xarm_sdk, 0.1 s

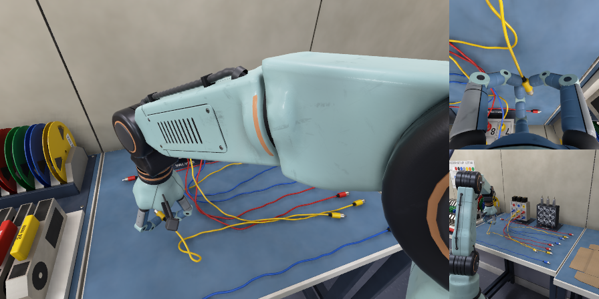R 399 221 61, 8 6 -100, 36 93 8, 9, tips 0 -12 130, 10 11 133, -10 -3 129. Base. Head -18 38. Camera 76 183 488, 75 -24 -62, -31 -95 0
arm.set_servo_cartesian([398.6, 220.6, 61.0, 175.2, 2.8, 158.8])
arm.set_gripper_position(52)
arm.move_thumb(0.0, -12.0, 130.4)
arm.move_index(9.9, 11.0, 132.9)
arm.move_middle(-9.9, -2.8, 129.2)
base.move(0.0, 0.0, 0.0)
head.move(-18.0, 38.0)

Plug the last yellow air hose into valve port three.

arm.set_servo_cartesian([427.5, 197.0, 100.1, 172.4, 4.9, 149.6])
arm.set_gripper_position(0)
arm.move_thumb(0.0, -9.0, 128.6)
arm.move_index(2.9, 2.0, 127.9)
arm.move_middle(-2.9, 2.2, 128.2)
base.move(0.2, 0.0, 0.0)
